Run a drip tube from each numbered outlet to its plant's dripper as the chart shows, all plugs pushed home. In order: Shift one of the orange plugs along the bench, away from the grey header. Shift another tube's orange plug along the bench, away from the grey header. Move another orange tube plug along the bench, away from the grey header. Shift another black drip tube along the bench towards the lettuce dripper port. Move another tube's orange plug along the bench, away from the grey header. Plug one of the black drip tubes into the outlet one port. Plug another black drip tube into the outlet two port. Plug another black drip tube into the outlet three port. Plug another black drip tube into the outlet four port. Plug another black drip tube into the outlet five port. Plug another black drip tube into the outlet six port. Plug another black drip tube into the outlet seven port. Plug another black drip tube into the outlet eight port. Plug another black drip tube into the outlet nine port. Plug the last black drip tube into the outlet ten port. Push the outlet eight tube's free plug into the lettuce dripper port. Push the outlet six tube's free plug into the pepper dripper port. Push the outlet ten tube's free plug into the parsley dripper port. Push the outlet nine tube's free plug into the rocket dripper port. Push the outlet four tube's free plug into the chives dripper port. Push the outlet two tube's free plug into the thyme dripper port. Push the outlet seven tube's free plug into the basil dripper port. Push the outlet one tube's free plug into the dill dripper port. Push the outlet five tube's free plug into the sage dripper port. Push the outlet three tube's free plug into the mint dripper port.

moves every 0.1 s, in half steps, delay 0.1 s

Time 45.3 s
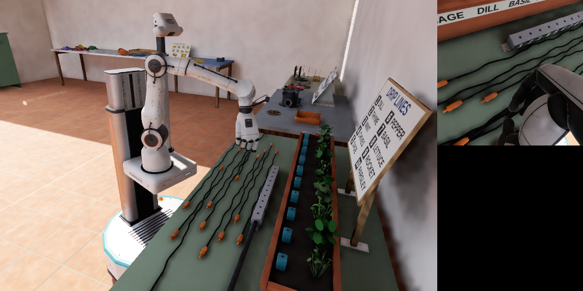C525 R542639552503586552507551414005t524548655i525586657m509562605r486557594l470555585e433544559

R480496457507550506500
R481498461502550502500
R483500464498552502500
R483500466494552501500
R485500466490552500500
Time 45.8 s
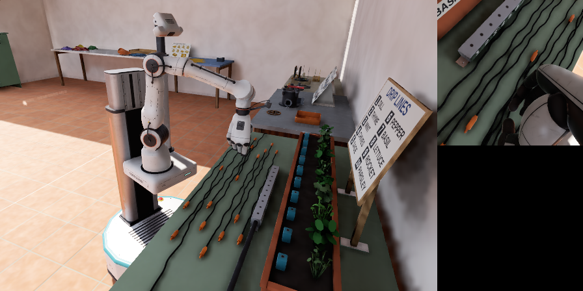C525 R539638541524584549469554422005t524548655i525586657m509562605r486557594l470555585e431544559

R486500469486550499500
R487502473484548501500
R487502475481548504500
R489504475478548506500
R491504474476548505500
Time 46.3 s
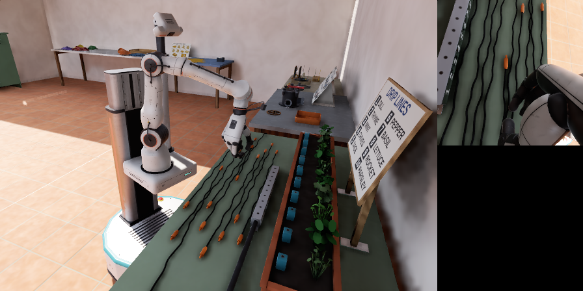C525 R536639531542589517432543441005t524548655i525586657m509562605r486557594l470555585e431544559

R491506474478548508500
R491506474478548510500
R493506474479546512500
R493506474479546514500
R492506472479546514500
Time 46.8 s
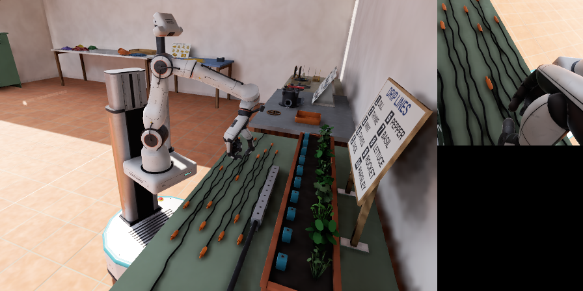C525 R534640522536592484410529467005t524548655i525586657m509562605r486557594l470555585e441545558

R492506472480548516500
R492506470482546519500
R494508470483546521500
R492510470483546521500
R492514470486542520500
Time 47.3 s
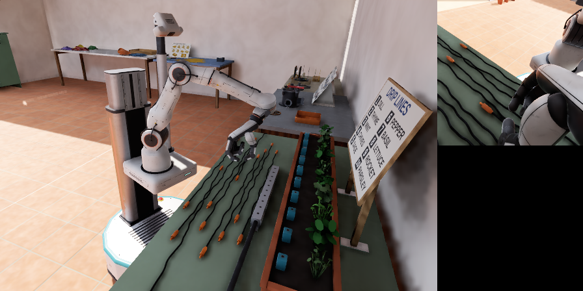C525 R530641513507590457401511506005t524548655i525586657m509562605r486557594l470555585e461552555

R492520470490536518500
R492532478496522511500
R495538487497508504500
R495524495
hold
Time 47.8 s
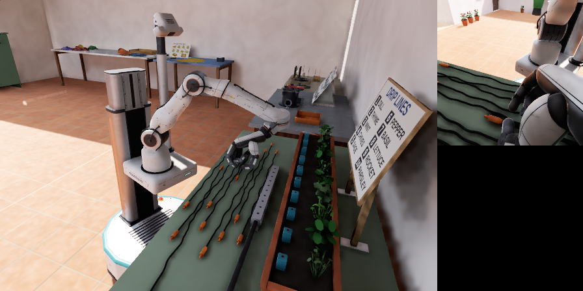C525 R528648506484586451405500532005t524548655i525586657m509562605r486557594l470555585e476562550

hold
hold
R495502487502500500500
R489506473
R486508469500502500500
